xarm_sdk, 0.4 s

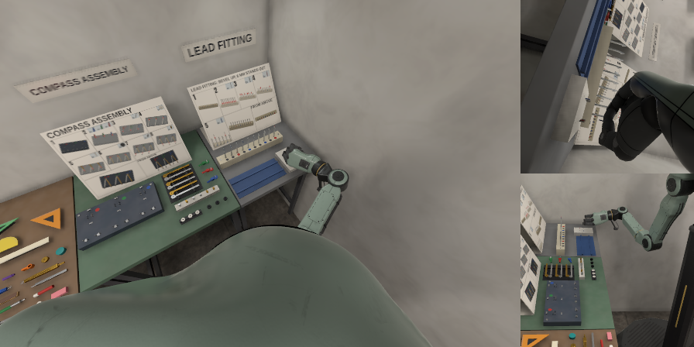R 693 12 869, 90 28 -34, -22 96 19, 0, tips 22 49 129, 26 62 130, 8 53 80, -14 50 71. Base. Head 14 56. Camera 98 17 1531, 54 14 -83, 25 -97 0
arm.set_servo_cartesian([693.4, 11.7, 868.8, 150.7, 67.1, 165.7])
arm.set_gripper_position(0)
arm.move_thumb(21.8, 48.9, 128.7)
arm.move_index(25.6, 62.3, 130.3)
arm.move_middle(8.1, 53.3, 80.1)
arm.move_ring(-13.6, 50.0, 71.2)
base.move(0.0, 0.0, 0.0)
head.move(14.3, 56.2)

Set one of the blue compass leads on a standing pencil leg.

arm.set_servo_cartesian([719.8, 92.9, 911.7, 158.6, 57.4, 172.9])
arm.set_gripper_position(4)
arm.move_thumb(22.7, 50.9, 127.7)
arm.move_index(26.0, 60.4, 128.8)
arm.move_middle(8.1, 52.8, 80.8)
arm.move_ring(-13.5, 49.3, 71.9)
base.move(0.3, 0.0, 0.0)
